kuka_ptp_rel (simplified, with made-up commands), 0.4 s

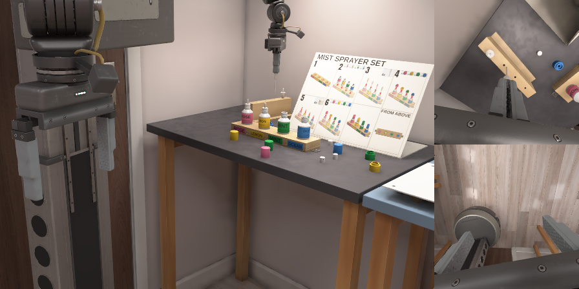R joints -49 125 24 114 -54 9 139, 431 -463 231, 0 0 -100, 0 -100 0, 110. L joints 105 62 104 68 67 16 151, 137 819 190, 1 0 -100, 22 -98 0, 4. Torso joints 882. Base. Camera 880 -860 447, -49 82 -29, 86 51 1

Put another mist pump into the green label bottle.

R: PTP_REL {A1 0.14, A2 -0.16, A3 -0.08, A4 0.06, A5 -0.05, A6 -0.03, A7 -0.11}
L: PTP_REL {A1 -1.20, A2 -15.62, A3 -1.82, A4 23.97, A5 0.76, A6 -7.47, A7 -6.69}
L: GRIP(0.0)
